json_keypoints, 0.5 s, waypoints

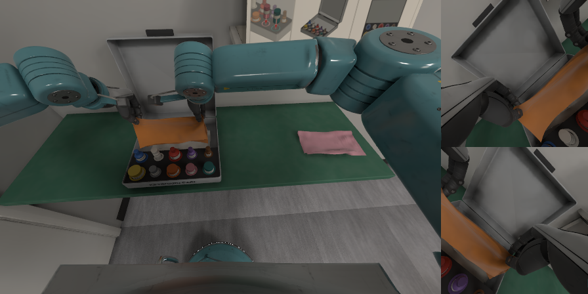R 529 64 165, 0 0 -100, 100 6 0, 0, tips 17 41 122, 22 55 125, 4 55 124. L 516 264 164, 0 0 -100, -100 -6 0, 0, tips 17 -43 122, 22 -57 124, 4 -54 124. Base. Camera 176 0 488, 59 0 -81, 0 -100 0
{"right": {"points": [529.4, 64.7, 284.7, 519.3, 63.9, 164.7, 539.3, 65.1, 164.7], "thumb": [17.3, 41.0, 122.4], "index": [21.7, 55.1, 124.5], "middle": [4.4, 55.0, 124.5]}, "left": {"points": [515.9, 263.2, 283.9, 506.3, 262.9, 163.9, 526.2, 264.2, 164.0], "thumb": [16.6, -43.1, 122.1], "index": [21.6, -56.7, 124.4], "middle": [4.3, -53.8, 124.0]}, "base": [0.0, 0.0, 0.000]}

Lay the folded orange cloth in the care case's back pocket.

{"right": {"points": [534.6, 63.8, 240.2, 525.4, 63.9, 120.1, 545.4, 65.2, 120.3], "thumb": [17.3, 55.5, 116.4], "index": [20.3, 43.2, 119.5], "middle": [4.8, 50.3, 122.3]}, "left": {"points": [520.5, 263.6, 240.1, 511.9, 262.5, 119.9, 531.9, 263.8, 120.2], "thumb": [17.4, -56.0, 116.8], "index": [20.5, -45.8, 120.1], "middle": [4.9, -50.3, 122.0]}, "base": [-0.1, 0.0, 0.000]}
